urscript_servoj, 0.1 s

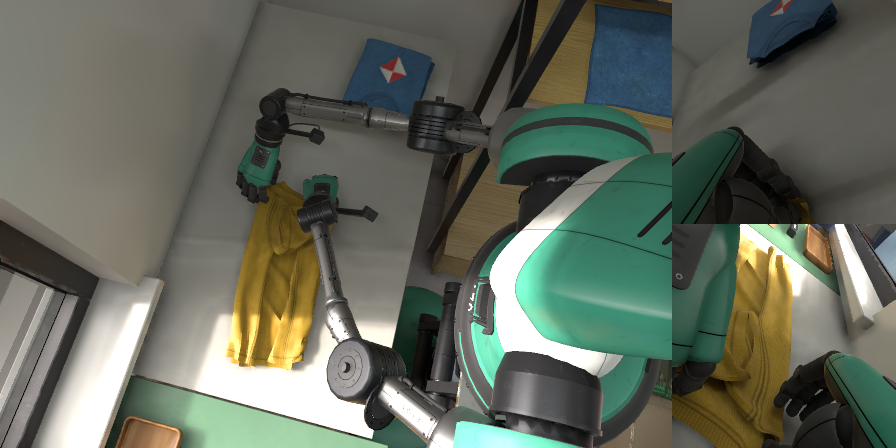R joints 36 25 -21 48 73 -76 -89, 516 -247 35, 1 4 -100, 20 98 4, 30, tips 15 24 124, 21 69 125, 4 69 125, -12 70 122, -28 71 109. L joints 48 -14 -86 46 63 -38 -21, 372 -249 18, -1 2 -100, -20 98 2, 0, tips 14 -35 124, 21 -50 126, 3 -45 125, -12 -47 121, -27 -49 109. Torso joints 447. Base. Camera 247 195 1199, 8 -32 -94, -97 -24 0
servoj([0.6265, 0.4297, -0.3721, 0.8333, 1.2661, -1.3219, -1.5581]) # right
rq_move(175) # right
set_thumb([0.015, 0.024, 0.124]) # right
set_index([0.021, 0.069, 0.125]) # right
set_middle([0.004, 0.069, 0.125]) # right
set_ring([-0.012, 0.070, 0.122]) # right
set_little([-0.028, 0.071, 0.109]) # right
servoj([0.8443, -0.2440, -1.5088, 0.8059, 1.1075, -0.6676, -0.3646]) # left
rq_move(255) # left
set_thumb([0.014, -0.035, 0.124]) # left
set_index([0.021, -0.050, 0.126]) # left
set_middle([0.003, -0.045, 0.125]) # left
set_ring([-0.012, -0.047, 0.121]) # left
set_little([-0.027, -0.049, 0.109]) # left
set_torso([0.447])
set_base([0.000, 0.000, 0.0000])

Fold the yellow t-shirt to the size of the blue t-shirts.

servoj([0.6278, 0.4283, -0.3722, 0.8282, 1.2662, -1.3212, -1.5611]) # right
set_middle([0.004, 0.070, 0.125]) # right
set_ring([-0.013, 0.069, 0.122]) # right
servoj([0.8406, -0.2479, -1.5075, 0.7911, 1.1141, -0.6626, -0.3792]) # left
set_thumb([0.019, -0.066, 0.111]) # left
set_index([0.019, -0.031, 0.116]) # left
set_middle([0.005, -0.038, 0.121]) # left
